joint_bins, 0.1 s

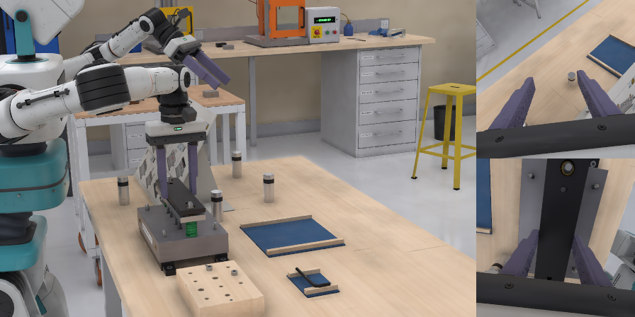R joints 114 47 -108 115 -76 83 -34, 402 -191 136, 0 0 -100, -99 -17 0, 56. L joints 93 61 -65 114 81 -69 -153, 556 192 322, 67 -37 -64, -48 -88 0, 72. Torso joints 376. Base. Camera 307 -1744 636, 14 95 -27, 99 -16 -3

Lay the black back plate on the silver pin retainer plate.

128 128 128 128 128 128 128 91 128 128 128 128 128 128 128 143 128 128 128 128
